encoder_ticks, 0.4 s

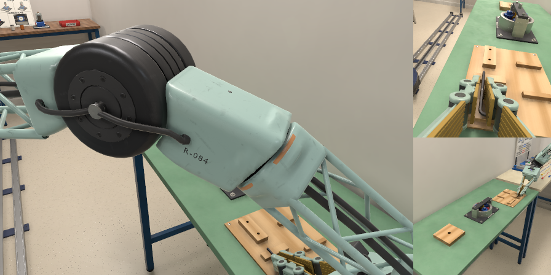R joints 55 76 51 36 102 34, 666 -567 33, 11 86 -51, 99 -13 0, 10. Torso joints 155. Base. Camera 256 -854 575, 52 71 -47, 80 -59 0
2674,2911,2626,2463,3210,2431,10,155,0,0,2048

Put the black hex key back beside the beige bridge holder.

2674,2905,2630,2462,3210,2432,16,155,0,0,2048
